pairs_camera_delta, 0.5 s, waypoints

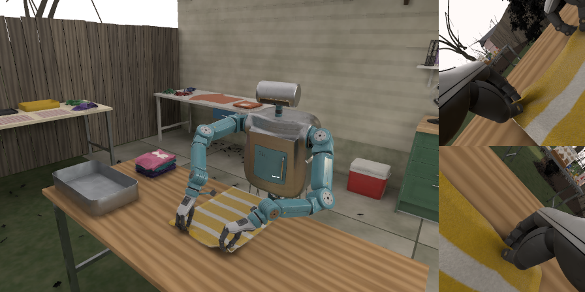R -145 353 1242, 0 93 37, -61 29 -73, 2, tips 16 40 122, 21 58 124, 4 58 124. L 26 390 1095, -38 91 17, 84 26 47, 3, tips 16 -39 123, 21 -57 125, 4 -58 125. Base. Camera 1576, 2 -94 -34

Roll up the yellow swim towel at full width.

R: position x=+0 y=+0 z=+0 grip=-2 thumb thumb_x=+1 thumb_y=+8 thumb_z=-3 index index_x=+0 index_y=-5 index_z=-2 middle middle_x=+0 middle_y=-2 middle_z=-1 | L: position x=-1 y=+3 z=-3 rotation rx=+1.2 ry=-0.1 rz=-2.5 grip=+19 thumb thumb_x=-1 thumb_y=+9 thumb_z=+1 index index_x=+0 index_y=-8 index_z=+0 middle middle_x=+0 middle_y=-7 middle_z=+1 | base forward=+0 left=+0 turn_left=+0.0
